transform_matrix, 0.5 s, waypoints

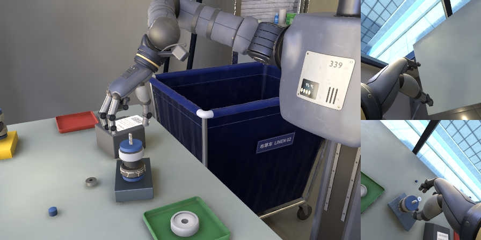R 525 -191 177, 0 -1 -100, 100 2 0, 65, tips 14 7 124, 24 86 126, 6 87 125, -10 40 66, -21 39 59. L 466 363 229, 0 0 -100, -100 0 0, 96, tips 15 12 123, 21 -106 124, 4 -106 125, -13 -107 122, -28 -104 102. Base. Camera 764 430 465, -48 -79 -39, -85 52 -1
right matrix: -0.017 1.000 0.003 0.525 1.000 0.017 -0.006 -0.191 -0.006 0.003 -1.000 0.177; gripper: 0.065; thumb: 0.014 0.007 0.124; index: 0.024 0.086 0.126; middle: 0.006 0.087 0.125; ring: -0.010 0.040 0.066; little: -0.021 0.039 0.059
left matrix: 0.001 -1.000 -0.001 0.466 -1.000 -0.001 0.000 0.363 0.000 0.001 -1.000 0.229; gripper: 0.096; thumb: 0.015 0.012 0.123; index: 0.021 -0.106 0.124; middle: 0.004 -0.106 0.125; ring: -0.013 -0.107 0.122; little: -0.028 -0.104 0.102
base: 0.000 0.000 0.000

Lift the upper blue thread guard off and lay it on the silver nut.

right matrix: -0.018 1.000 0.003 0.526 1.000 0.018 -0.006 -0.191 -0.006 0.002 -1.000 0.130; thumb: 0.015 0.007 0.124; little: -0.021 0.040 0.059
